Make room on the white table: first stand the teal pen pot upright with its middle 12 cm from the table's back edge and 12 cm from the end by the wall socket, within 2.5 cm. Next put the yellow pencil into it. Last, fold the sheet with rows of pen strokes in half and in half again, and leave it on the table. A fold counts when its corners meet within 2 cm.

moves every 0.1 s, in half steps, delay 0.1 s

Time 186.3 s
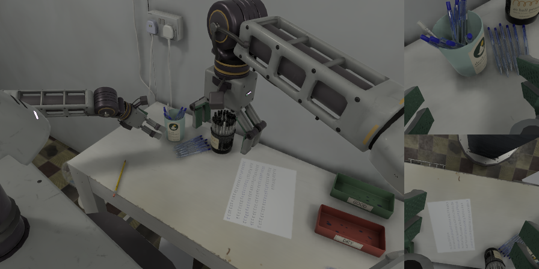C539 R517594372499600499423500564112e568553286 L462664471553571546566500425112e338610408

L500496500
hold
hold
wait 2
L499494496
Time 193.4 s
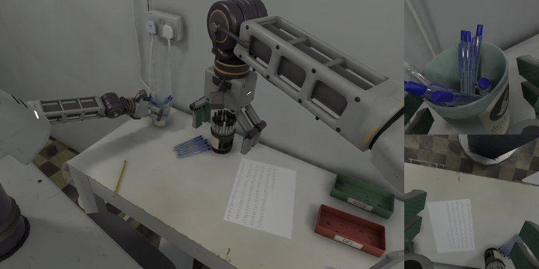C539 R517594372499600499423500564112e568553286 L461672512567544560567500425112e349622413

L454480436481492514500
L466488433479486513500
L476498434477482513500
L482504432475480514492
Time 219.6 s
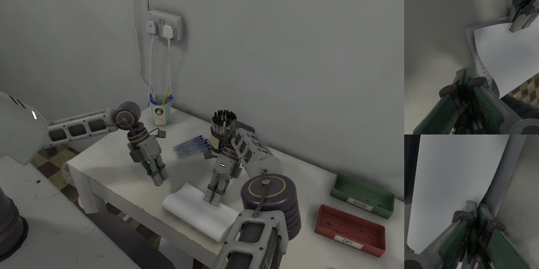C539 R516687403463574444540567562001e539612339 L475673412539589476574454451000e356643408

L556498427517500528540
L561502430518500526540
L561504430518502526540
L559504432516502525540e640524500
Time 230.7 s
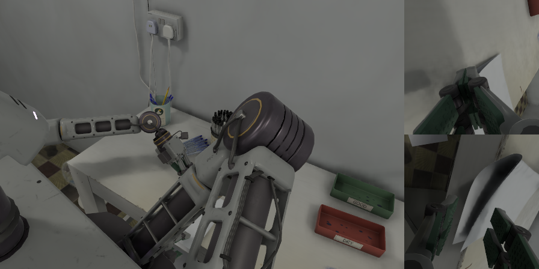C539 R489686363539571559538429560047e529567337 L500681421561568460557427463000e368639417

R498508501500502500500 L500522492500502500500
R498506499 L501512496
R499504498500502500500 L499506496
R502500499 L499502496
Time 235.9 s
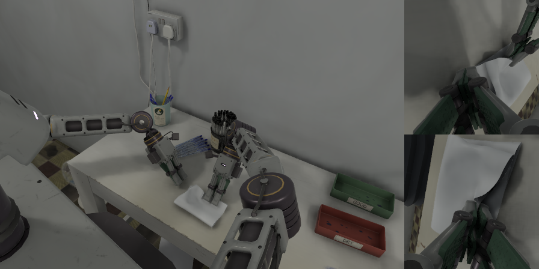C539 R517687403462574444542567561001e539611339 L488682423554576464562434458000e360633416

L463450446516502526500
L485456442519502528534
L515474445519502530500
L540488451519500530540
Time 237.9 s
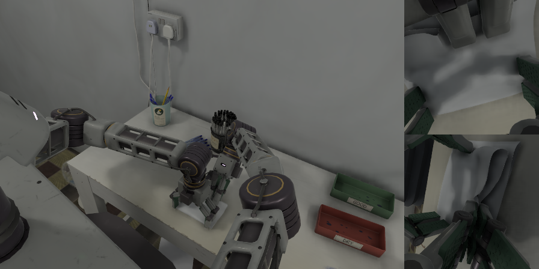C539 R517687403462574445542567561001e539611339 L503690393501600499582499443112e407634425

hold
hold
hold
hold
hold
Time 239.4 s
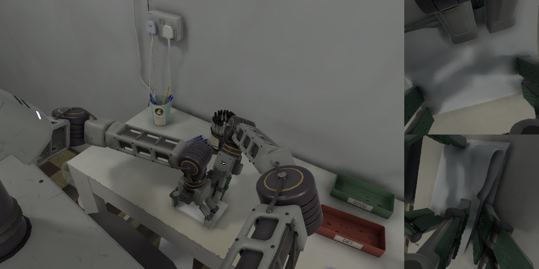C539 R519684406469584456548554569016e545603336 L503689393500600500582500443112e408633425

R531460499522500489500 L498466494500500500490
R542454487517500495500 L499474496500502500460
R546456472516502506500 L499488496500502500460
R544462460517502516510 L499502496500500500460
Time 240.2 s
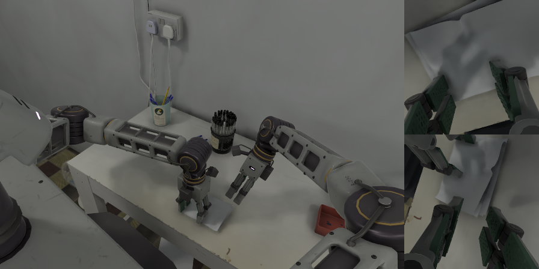C539 R536670396459590485546534582043e570587310 L503686392501600499582499443061e407632426

R525490465516500518538 L496512499501500502490
R516492476510500512500 L497508497500500500490
R505494488504500507500 L497500497500500500490
L497488497498500501490
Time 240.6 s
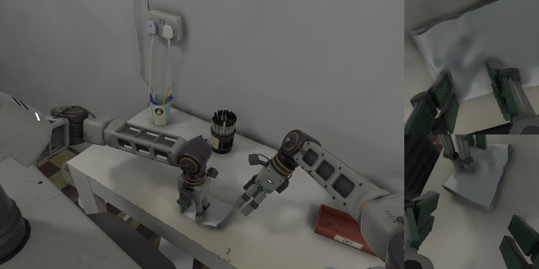C539 R541668389449586495542530586090e579591295 L502686393500600500582500443047e407632425

L499480498498500501494
L499478498500500500540
L499488498500500500540
R499496498 L498504499500500500540
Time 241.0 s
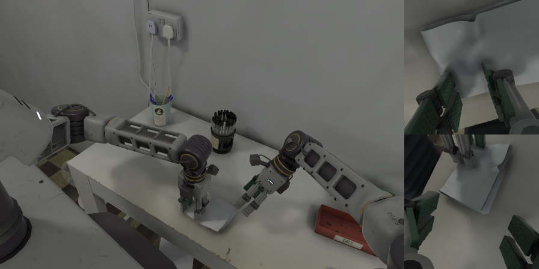C539 R541668389448585495541531586090e579591294 L502683392500600500582500443047e408631426

L498518499500500500540
L498524499500500500527
L499524498
L498522499
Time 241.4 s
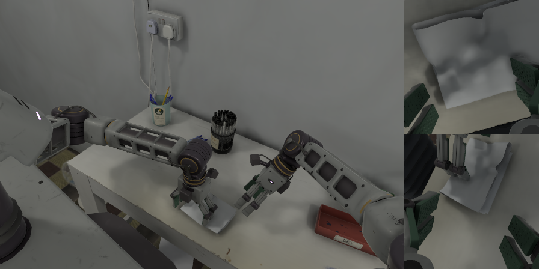C539 R541668389448585494541531586090e579591294 L502687392500600499582500443102e408632425

L498516499
L498514499
L498508499
hold
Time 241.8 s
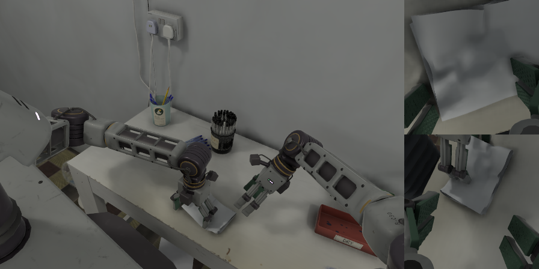C539 R541668389448585494542531586090e579591294 L503690392501600499582499443102e407633425

L496494499
L496478501
L505462509
L514452519502500499510
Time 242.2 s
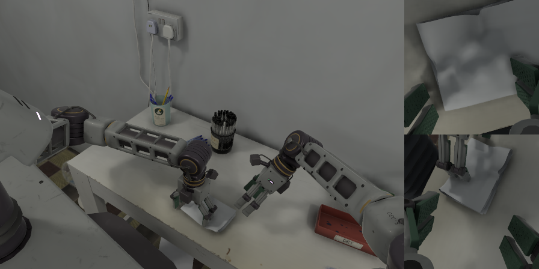C539 R541668389448585494541531586090e579591294 L503687393500600499582500443102e407632425

L528466540
L540490559500500500500
L534518550
L519534528
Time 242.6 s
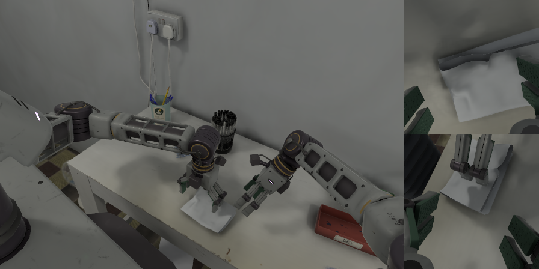C539 R541668389448585494542531586090e579591294 L510682403500600500582500443112e411629426

L505538511
L500532500
L499522496
L498514499
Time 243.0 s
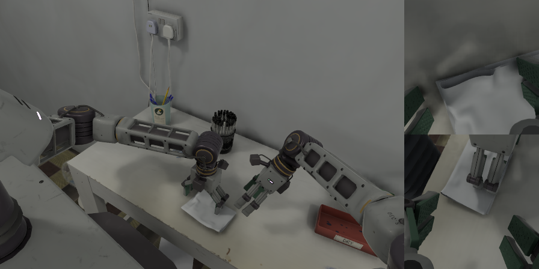C539 R541668389448585494542531586090e579591294 L511691405500600500582500443112e413631425

hold
hold
hold
hold
R496498501
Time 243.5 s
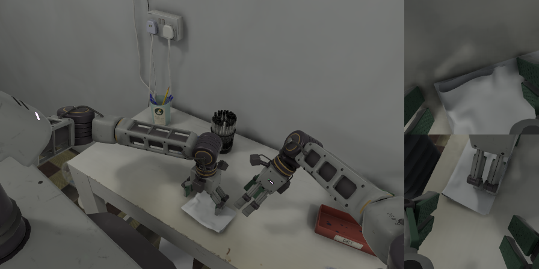C539 R541668389448585494542531586090e579591294 L511691405501600500582499443112e412632425

hold
hold
hold
L498494499
L496478499
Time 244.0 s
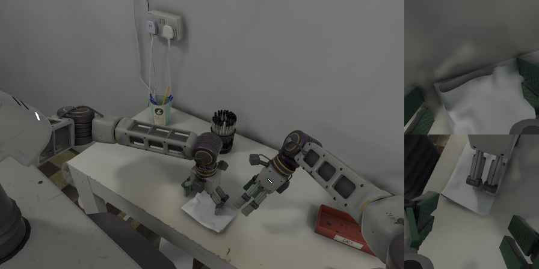C539 R541668389448585494541531586090e579591295 L511691405501600500582499443112e412632425

L494454502500500500500
L488438503497500497500
L473440508492500488500
L458456513486500481500e425502506
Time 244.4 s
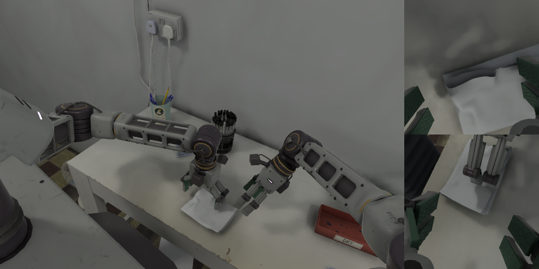C539 R541668389448585494541531586090e579591295 L510683406502600499582498443112e411629426

L445470518482500476500e400524494
L438480523480500475500e385524486
L434486524479498473500
L435486521479498471500
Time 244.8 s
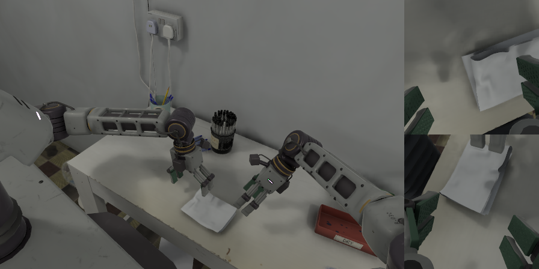C539 R541668389448585494542531586090e579591294 L499676410519597487580477444112e389631426

L438484523479500471500
L442484521482500474500
L455488516486500479500
L469492509490500486500
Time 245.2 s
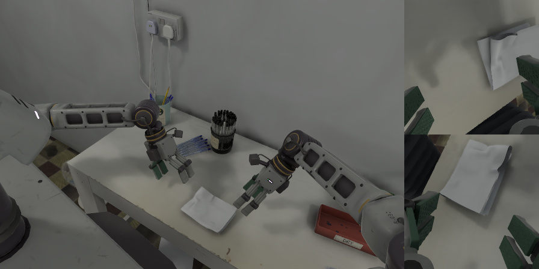C539 R540668389448585494542531586090e579591295 L485673415539588473572452450112e362626420

L485494505494500493500
R501498498
hold
hold
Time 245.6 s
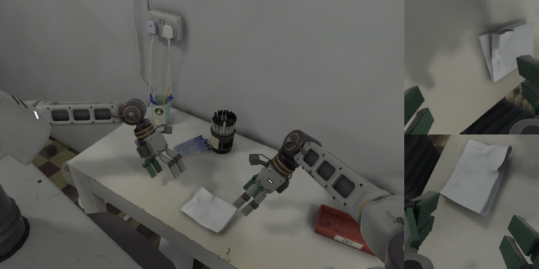C539 R540668389448585494542531586090e579591295 L481672417545583469569445453112e356623417

R504500493503500503504 L510498485506500507500
R509502489508502506509 L524498468511500516497
R520506482514502511500 L540500451515502523500
R528510475519500513500 L551500439521504527497
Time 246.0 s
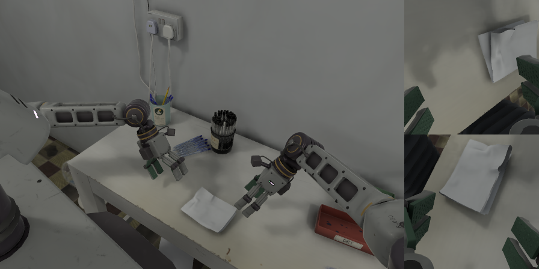C539 R541669388446584497541530586099e580592292 L483672414541587472572451451110e360625419

R529512472519500515500 L553498438523504529500
R526510476519502515500 L550496443521502529500
R519506480516502512500 L548500444521502527500
R511502486511500507500 L548504444520502525500
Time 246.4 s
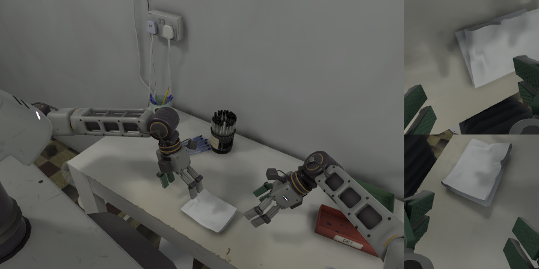C539 R548672383437578509539522589099e584598281 L495672401520597485579475443107e385631425

R504500493506500505500 L549518448518502524500
L550534452514500519500
R500498500 L538548466509500510500
L518554482
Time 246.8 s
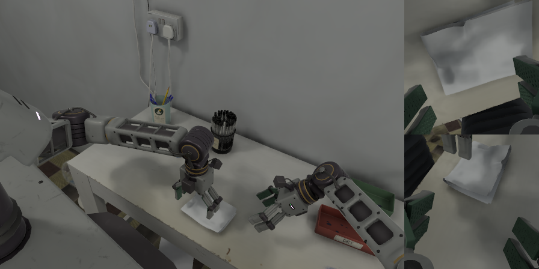C539 R550673382434574513539518590099e584601277 L507677390502600498581497441107e412634424

R496496499 L503552495500500500500
L496542501
L496530499
L498516501
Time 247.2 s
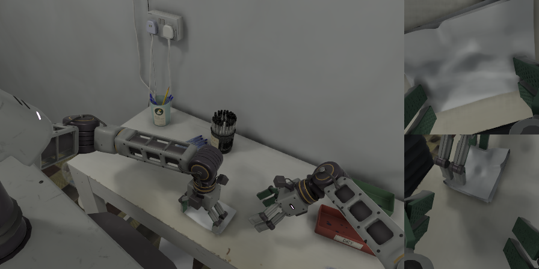C539 R550673382434574513539518590099e584601277 L509689388500600500581500441107e415638422

L498510501
L498510501500500500497
L498500501500500500508
L496486501
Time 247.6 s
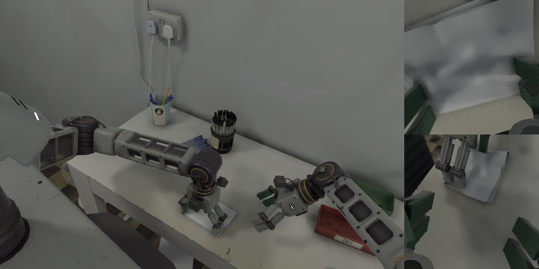C539 R550673382434574513539518590099e584601277 L509690387500600500581500441107e415638421

L499468502
L502446506500500500497
L514444521
L531462543
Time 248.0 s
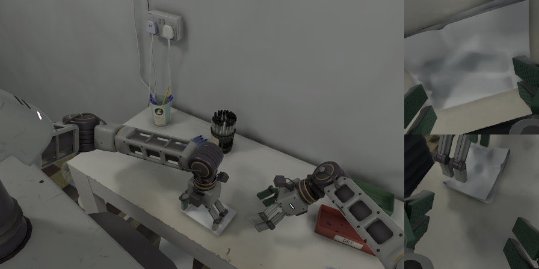C539 R550673382434574513539519590099e584601277 L510684389500600500581500441105e416636423

L538486551
L531506541
L514508521
L501500504
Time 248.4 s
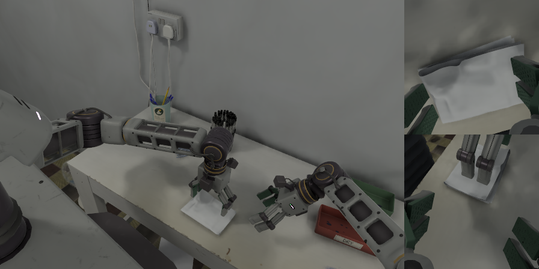C539 R550673382434574513539519590099e584601277 L517680398499600499581500441103e420632423

hold
L498498499500500500500
L498506501
L499514502
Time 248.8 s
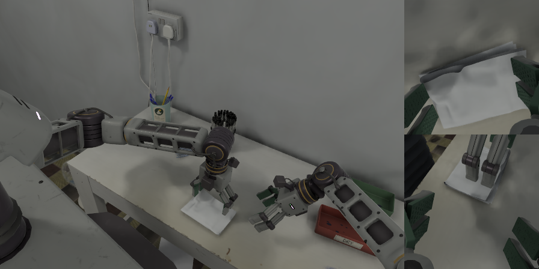C539 R550673382434574513539518590099e584601277 L518681399500600500581500441103e421632423

L499524502
L499532502501500498500
L499532502
L499526502
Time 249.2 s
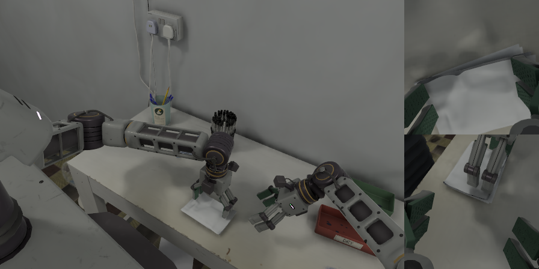C539 R550673382434574513539519590099e584601277 L518686399500600500581500441103e420634422

L498518501
L498512499
hold
hold
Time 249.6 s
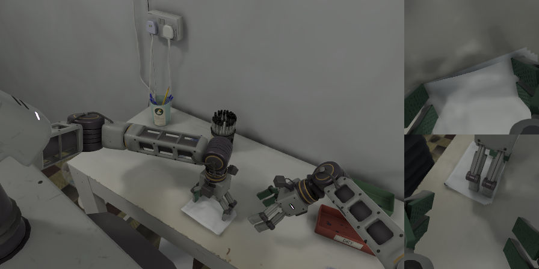C539 R550673382434574513539518590099e584601277 L518690400500600501581500441104e420635422

hold
hold
hold
L498496499500500500508
L496480499
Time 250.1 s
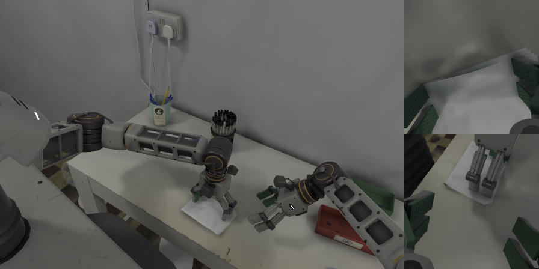C539 R550673382434574513539518590099e584601277 L518690400500600500581500441103e420635422

L494456500498500499500
L488436503496500495500
L474442512492500488500
L460456518486500481500
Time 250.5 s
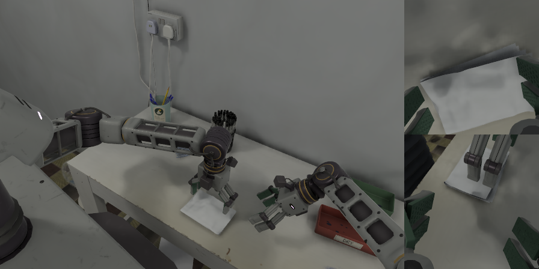C539 R550673382434574513539519590099e584601277 L517680400503600498581497441112e418632423

L445472525481500477500
L438480529479500473500
L434482530479498471500
L435482528477500471500
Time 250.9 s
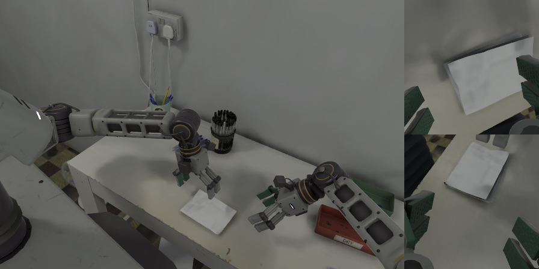C539 R550673382434574513539519590099e584601277 L504674406522596485578473443112e396632426

L439484526477500471500
L445486525480500475500
L460490518486500481500
L474492512490500488500
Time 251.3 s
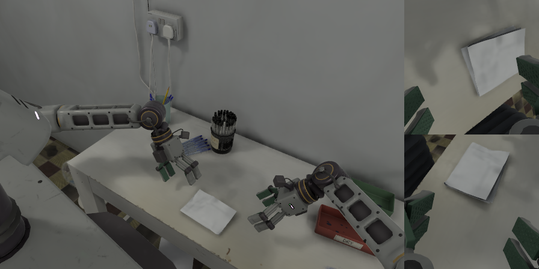C539 R549673382434574513539518590099e584601277 L491671412541586471570450449112e370629422

L487496504494500495500
hold
hold
hold
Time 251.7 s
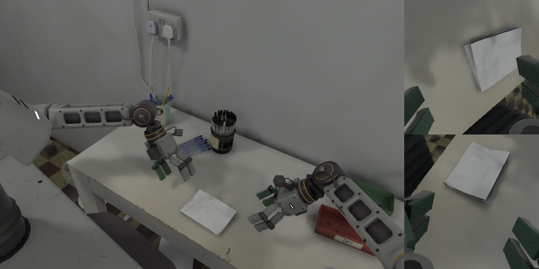C539 R550673382434574513539519590099e584601277 L489671413544584468568445451112e363627420

R497498505499500496503 L506496486504500505470
R497500511497502490505 L514498469507500510460
R497502524496504480500 L526498448513498517460
R495506533494504473500 L535500429518498524460
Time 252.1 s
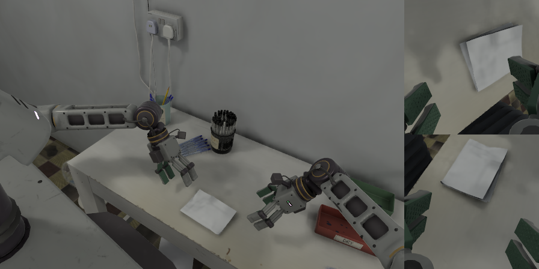C539 R549673384438578512541518590104e584600278 L491671409540587471571451449089e367628421

R494506537493504471500 L539498422521498527460
R495506539493504471505 L539498422521498527460
R495504539493504469500 L540498423520496525460
R494502537493504469500 L538500424518496526472
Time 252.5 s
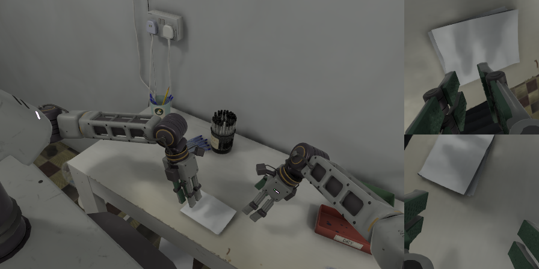C539 R548675393457590509547513588109e581594289 L500672392521597485579474445018e389632425

R494504537493506469500 L538510424518498524500
R494506542492506467500e461470572 L540524423514500521500
R494506543492504467503e454472576 L536536433511500516500
R492506542492504467500 L531544449507500510500
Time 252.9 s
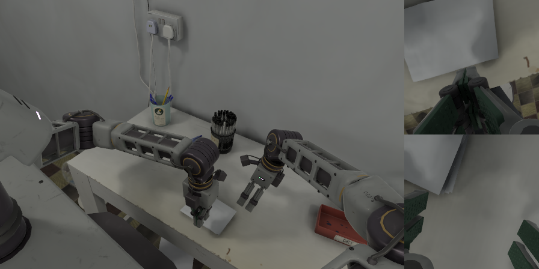C539 R547677402480598504552507585111e575587303 L510676376504600497583495444000e416634423

R492512536494504473500 L519544467504500505500
R493522525496504478500 L508534485
R494532514498502486500 L503522497
R495542504 L500514500
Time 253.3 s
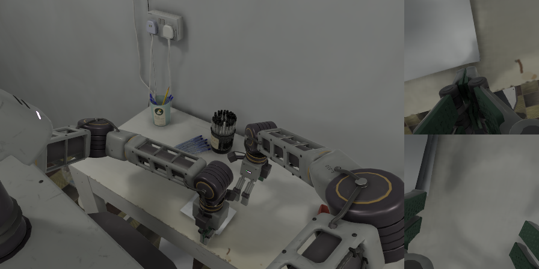C539 R546682409499600500555501583112e565584316 L514685370500600500583500445000e427638418

R498542499 L500508500
R497532497
R497520497
R497510497
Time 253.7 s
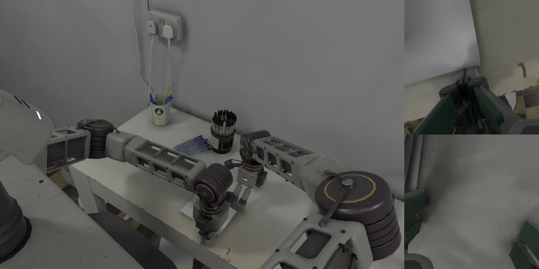C539 R545691409500600500555500583112e563589319 L514687370500600500583500445000e426638418

R499502498
R499500498
hold
hold
L500496500
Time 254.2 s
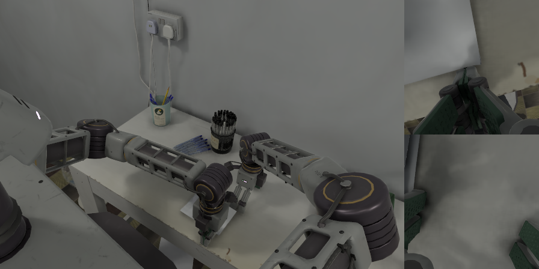C539 R545692409500600500555500583112e563590320 L514687370500600500583500445000e426638418

R499500498 L501496504
L504494505
L504490507
L507490508
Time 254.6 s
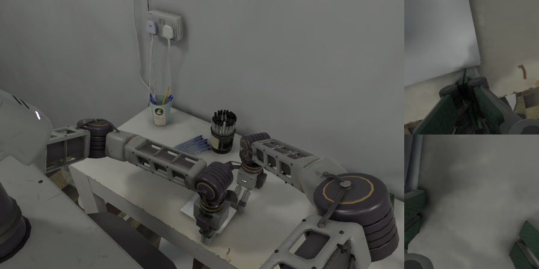C539 R545692409500600500555500583112e563590320 L515686371500600500583500445000e426638418

L507492510
L504492507
L502494506
L501496502
